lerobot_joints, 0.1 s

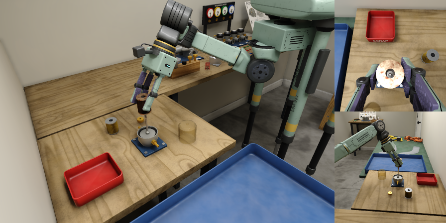R joints 29 110 -68 98 -90 87 49, 761 241 166, 48 21 -85, 41 -91 0, 39. Torso joints 578. Base. Camera 789 769 463, -15 -83 -54, -98 21 -5
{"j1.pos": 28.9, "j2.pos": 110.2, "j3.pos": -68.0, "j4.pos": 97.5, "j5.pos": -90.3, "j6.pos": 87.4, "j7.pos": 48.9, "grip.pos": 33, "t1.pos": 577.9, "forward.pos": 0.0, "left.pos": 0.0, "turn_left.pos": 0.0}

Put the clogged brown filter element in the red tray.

{"j1.pos": 28.2, "j2.pos": 110.2, "j3.pos": -68.4, "j4.pos": 96.4, "j5.pos": -90.5, "j6.pos": 87.2, "j7.pos": 48.5, "grip.pos": 24, "t1.pos": 577.9, "forward.pos": 0.0, "left.pos": 0.0, "turn_left.pos": 0.0}
